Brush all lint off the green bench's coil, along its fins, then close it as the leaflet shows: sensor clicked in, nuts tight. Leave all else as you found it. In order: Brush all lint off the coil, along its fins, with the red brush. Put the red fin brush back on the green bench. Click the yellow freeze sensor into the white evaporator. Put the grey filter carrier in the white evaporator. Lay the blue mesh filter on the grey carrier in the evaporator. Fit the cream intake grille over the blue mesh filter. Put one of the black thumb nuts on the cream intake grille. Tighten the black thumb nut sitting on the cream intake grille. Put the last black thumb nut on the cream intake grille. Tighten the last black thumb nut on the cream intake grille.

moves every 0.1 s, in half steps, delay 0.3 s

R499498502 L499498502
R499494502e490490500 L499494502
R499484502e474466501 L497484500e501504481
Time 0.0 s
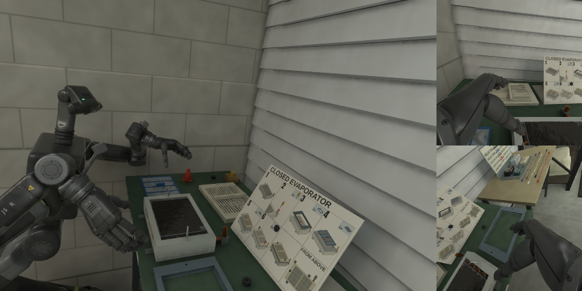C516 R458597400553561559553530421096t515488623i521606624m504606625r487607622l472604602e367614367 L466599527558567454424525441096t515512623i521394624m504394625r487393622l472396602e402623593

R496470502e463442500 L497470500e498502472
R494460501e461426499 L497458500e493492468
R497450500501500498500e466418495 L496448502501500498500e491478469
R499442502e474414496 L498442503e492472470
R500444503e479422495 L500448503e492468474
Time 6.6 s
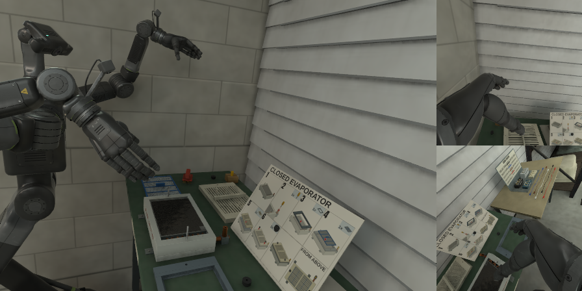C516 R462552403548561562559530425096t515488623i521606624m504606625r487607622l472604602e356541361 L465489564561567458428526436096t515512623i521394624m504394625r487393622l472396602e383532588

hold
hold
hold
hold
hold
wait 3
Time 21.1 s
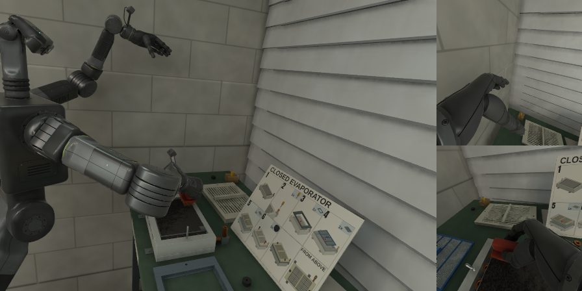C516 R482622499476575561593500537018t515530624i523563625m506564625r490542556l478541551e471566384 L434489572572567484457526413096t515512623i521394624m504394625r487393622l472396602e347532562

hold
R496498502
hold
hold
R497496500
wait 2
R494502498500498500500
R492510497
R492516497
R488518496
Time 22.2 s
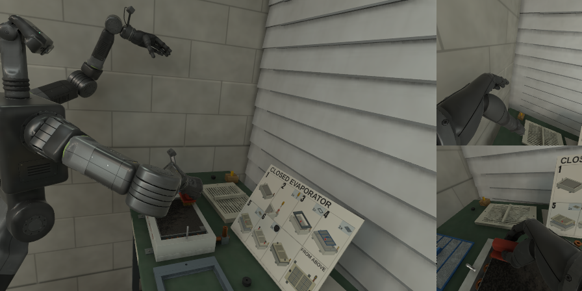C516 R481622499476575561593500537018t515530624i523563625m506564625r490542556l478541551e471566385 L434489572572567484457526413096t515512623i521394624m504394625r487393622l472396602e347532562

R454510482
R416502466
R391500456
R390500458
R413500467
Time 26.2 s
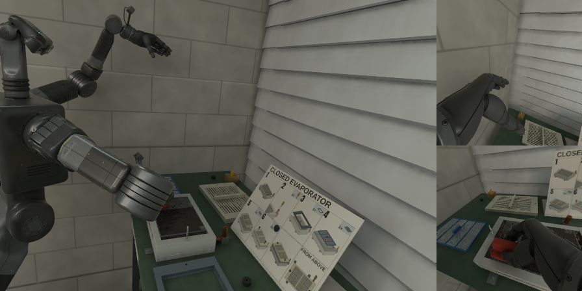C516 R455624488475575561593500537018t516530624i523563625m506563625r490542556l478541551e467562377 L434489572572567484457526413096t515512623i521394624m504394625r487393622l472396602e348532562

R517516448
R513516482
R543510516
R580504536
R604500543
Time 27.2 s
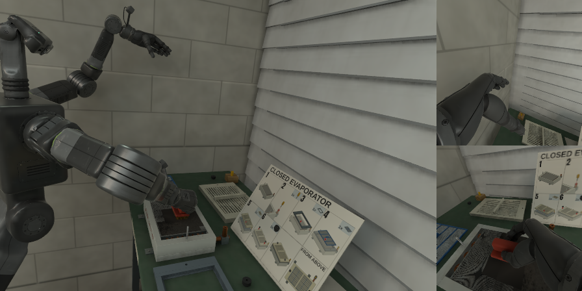C516 R482625480475575561593500538018t516530624i523563625m506563625r490542556l478541551e464554373 L433489572572567484457526413096t515512623i521394624m504394625r487393622l472396602e348532562

R392500459
R387500458
R410500467
R448500483
R514500508
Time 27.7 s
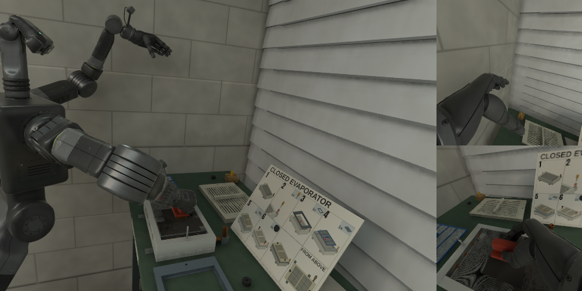C516 R475625477476575561593500537018t515530624i523563625m506563625r490543556l478541551e462551371 L434489572572567484457526413096t515512623i521394624m504394625r487393622l472396602e347532562

R571502531
R604500543
R604500543
R580500533
R545500520
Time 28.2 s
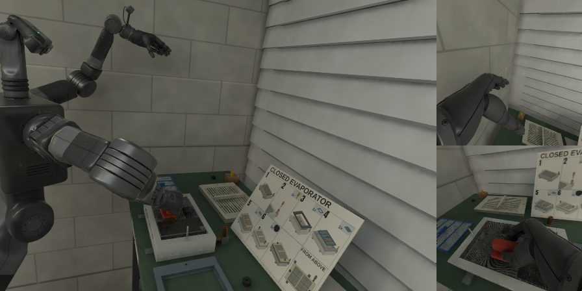C516 R472625476475575561593500538018t515530624i523563625m506563625r490543556l478541551e463551371 L433489572572567484457526413096t515512623i521394624m504394625r487393622l472396602e348532562

R482500494
R425500471
R390500458
R387500458
R412500468e484486484
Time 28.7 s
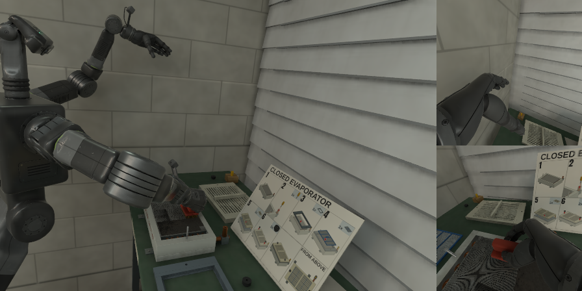C516 R482625480475575561593500538018t515530624i523563625m506563625r490543556l478541551e464552372 L434489572572567484457526413096t515512623i521394624m504394625r487393622l472396602e348532562

R442500481
R471500492
hold
hold
hold
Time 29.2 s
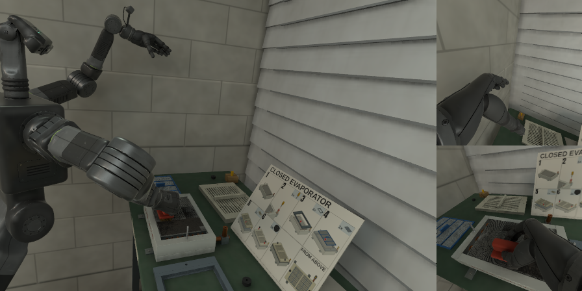C516 R462625472476575561593499537018t515530624i523563625m506563625r490543556l478541551e460548368 L433489572572567484457526413096t515512623i521394624m504394625r487393622l472396602e348532562

hold
R537500517
R581500534
R610500545
R606500544
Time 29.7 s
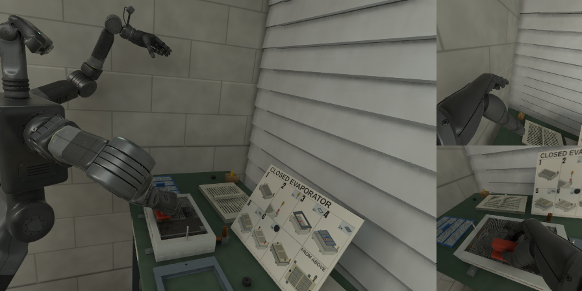C516 R464625473475575561593500538018t515530624i523563625m506563625r490543556l478541551e461549369 L433489572572567484457526413096t515512623i521394624m504394625r487393622l472396602e348532562

R581500534
R551498522
R523490512
R510482500
R511478471
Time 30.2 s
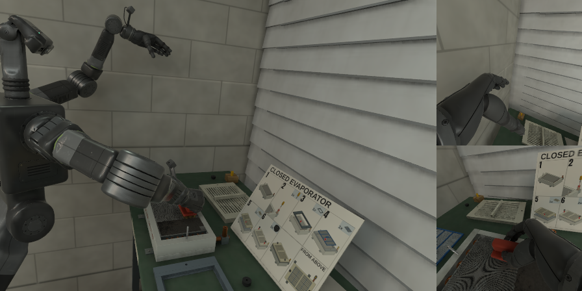C516 R486625482475575561593500538018t515530624i523563625m506563625r490543556l478541551e465555373 L434489572572567484457526413096t515512623i521394624m504394625r487393622l472396602e348532562

R522482439
R528494419t503524492
R528508419
R517514448
R499516477
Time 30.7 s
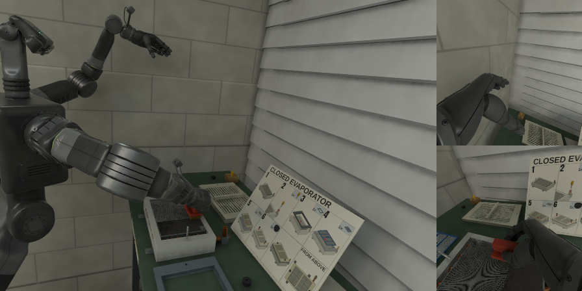C516 R492622472475575561593500537018t515530624i523563625m506563625r490543556l478541551e461548369 L434489572572567484457526413096t515512623i521394624m504394625r487393622l472396602e347532562

R456508483
R413502470
R390500458
R388500457
R413500467
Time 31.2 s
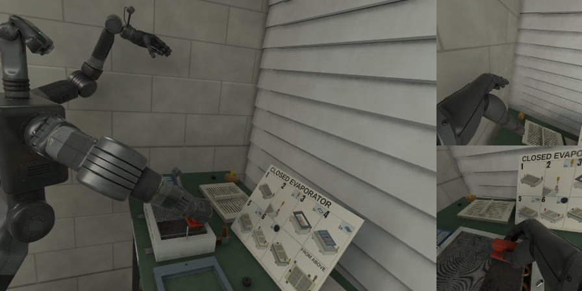C516 R487625462476575561593500538018t515530624i523563625m506563625r490543556l478541551e454547362 L434489572572567484457525413096t515512623i521394624m504394625r487393622l472396602e347532562

R450500484
R517500510
R574500531
R606500544
R605500546
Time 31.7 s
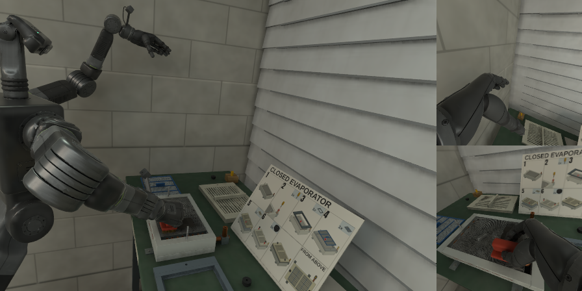C516 R471625456476575561593500537018t515530624i523563625m506563625r490543556l478541551e445547355 L433489571572567484457526413096t515512623i521394624m504394625r487393622l472396602e348532562

R579500535
R540500519
R479500492
R423500469
R393500457
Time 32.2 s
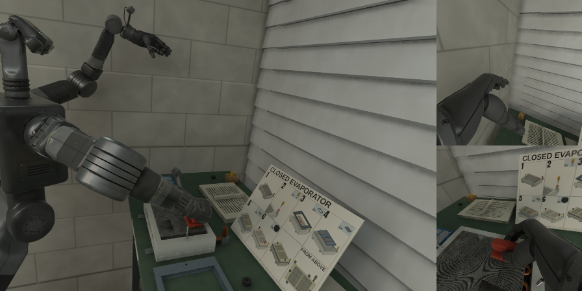C516 R492625465475575561593500538018t515529624i523563625m506563625r490543556l478541551e457547365 L434489572572567484457526413096t515512623i521394624m504394625r487393622l472396602e348532562

R388500457
R410500467
R447500484e472494480
R513500509
R571500531
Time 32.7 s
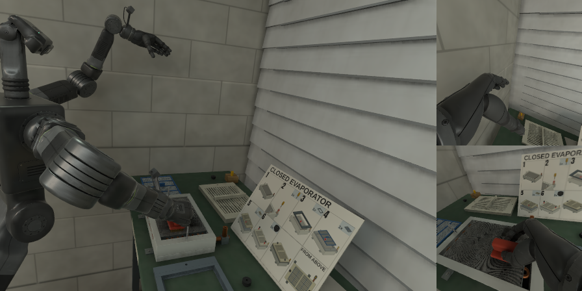C516 R472625456476575561593500537018t515530624i523563625m506563625r490543556l478541551e445547355 L433489572572567484457526413096t515512623i521394624m504394625r487393622l472396602e347532562

R603500545
R606500544
R579500535
R542500518
R479500492
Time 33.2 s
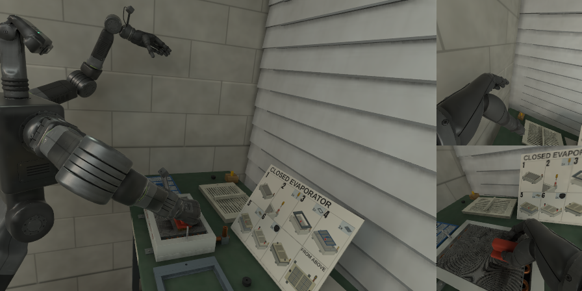C516 R487625463475575561593500538018t516529624i523563625m506563625r490543556l478541551e455547363 L434489572572567484457526413096t515512623i521394624m504394625r487393622l472396602e348532562

R423500469
R390500458
R387500455
R410500467
R441498480
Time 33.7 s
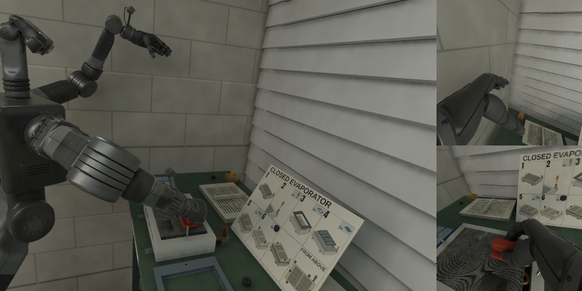C516 R481625460476575561593500537018t516530624i523563625m506563625r490543556l478541551e451547360 L434489572572567484457526413096t515512623i521394624m504394625r487393622l472396602e347532562

R470490491
R488478499
R496458502
R496444502
R496446502
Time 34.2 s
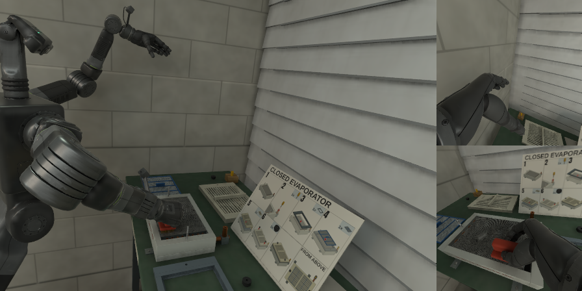C516 R469624455476575561593500537018t515529624i523563625m506563625r490543556l478541551e442545353 L433489572572567484457526413096t515512623i521394624m504394625r487393622l472396602e347532562

R496458502
R499476502
hold
hold
hold
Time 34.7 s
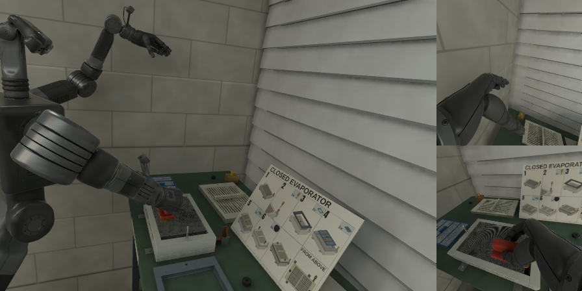C516 R468613455476576561593500537018t515529624i523563625m506563625r490543556l478541551e439535354 L433489572572567484457526413096t515512623i521394624m504394625r487393622l472396602e347532562

hold
hold
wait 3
R498496526
R500492554
R502488586
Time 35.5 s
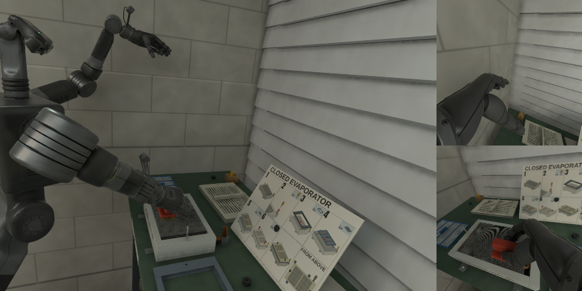C516 R468613455475575561593500538018t515529624i523563625m506563625r490543556l478541551e439535354 L433489572572567484457526413096t515512623i521394624m504394625r487393622l472396602e347532562

R504486604
R503486616
R502484620
R502484617500504500500
R499482618500506500500
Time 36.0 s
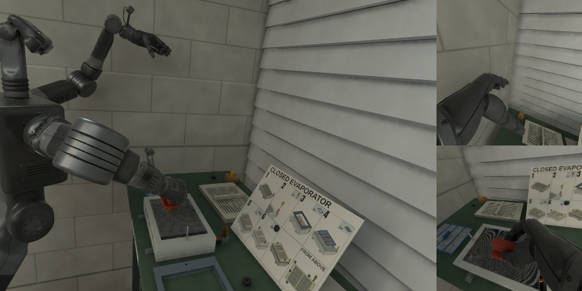C516 R469611473475575561593500538018t515529624i523563625m506563625r490543556l478541551e457544366 L433489572572567484457526413096t515512623i521394624m504394625r487393622l472396602e347532562

R499484618501508498500
R500484616501510498500
R501486619501510498500
R501486619500510500500
R499488618500510500500
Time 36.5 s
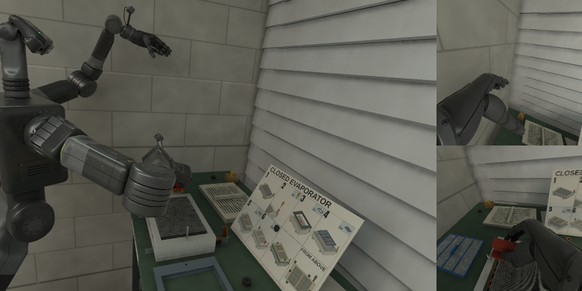C516 R470608503477575562594500534018t515529624i523563625m506563625r490543556l478541551e473571391 L434489572572567484457526413096t515512623i521394624m504394625r487393622l472396602e347532562

R499490615501510498500
R499492618501510498500
R499492618501512498500e485520630
R499494618501512498500e479510625
R499498618501512498500e471504622
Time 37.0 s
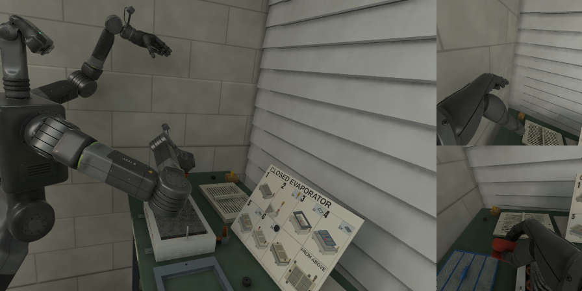C516 R471606533483575563597500526018t515529624i523563625m506563625r490543556l478541551e475586425 L434489572572567484457526413096t515512623i521394624m504394625r487393622l472396602e348532562

R502506617500510500500e464502615
R500510616501510498500e455498613
R501522612501510498500e447496607
R500532609501512498500e440494604
R503554596501510498500e435500591
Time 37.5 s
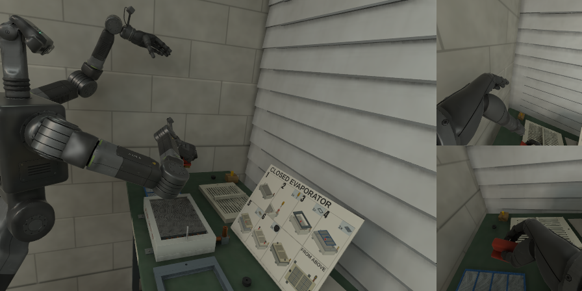C516 R472606564488576564599501517018t515529624i523563625m506563625r490543556l478541551e467587455 L433489572572567484457526413096t515512623i521394624m504394625r487393622l472396602e348532562

R502572583503510500500e430506580
R503590557503510500500e434516561
R501598533501508498500e441522544
R502588511501506498500
R502564501
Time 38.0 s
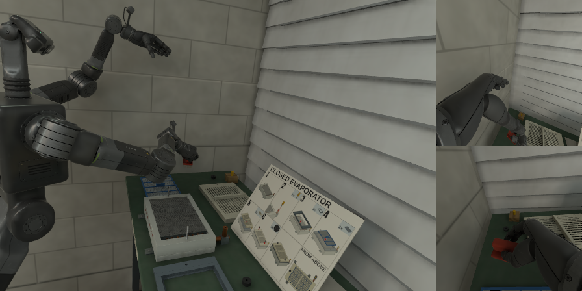C516 R472619589494576565600501509018t515529624i523563625m506563625r490543556l478541551e451587477 L433489573572567484457526413096t515512623i521394624m504394625r487393622l472396602e347532562

R502534497
hold
hold
R501498496
hold
